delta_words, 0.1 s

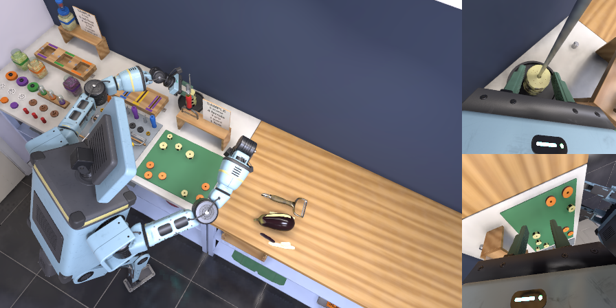R 52 1431 737, -37 93 4, -53 -18 -83, 44. L -138 1504 1218, 76 64 4, 6 0 -100, 54. Base. Camera 1612, 5 87 49, 100 -5 0

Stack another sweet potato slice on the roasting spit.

R right 0 L left 1 up 1 tipaway 0 B500500500
